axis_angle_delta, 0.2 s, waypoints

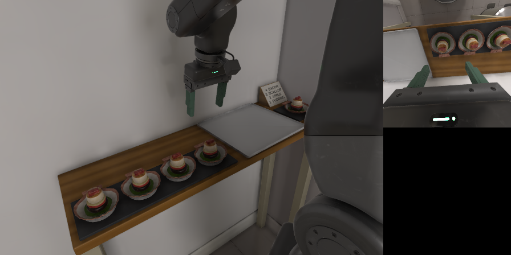R 425 -199 185, 17 -6 -98, 35 94 0, 83. Base. Camera 104 265 443, 54 -68 -49, -80 -60 -6

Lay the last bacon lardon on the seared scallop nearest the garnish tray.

position: 0.6 3.2 1.9; rotation: 0.57 0.82 -0.08 0.1; gripper: 11.0
